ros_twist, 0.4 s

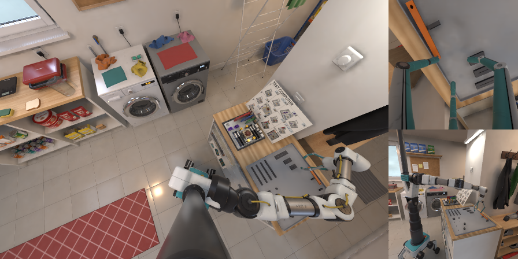R 446 -740 43, 2 14 -99, 13 98 14, 84, tips 0 -48 199, 42 24 200, -42 24 199. Base. Camera 35 7 1064, 34 14 -93, 37 -93 -1

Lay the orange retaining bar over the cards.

twist: {linear: {x: -0.002, y: -0.002, z: -0.028}, angular: {x: 0.00, y: 0.00, z: 0.00}}
gripper: {position: 0.084}
thumb: {thumb_x: 0.000, thumb_y: 0.000, thumb_z: 0.000}
index: {index_x: 0.000, index_y: 0.000, index_z: 0.000}
middle: {middle_x: 0.000, middle_y: 0.000, middle_z: 0.000}
cmd_vel: {linear: {x: 0.000, y: 0.000}, angular: {z: 0.000}}
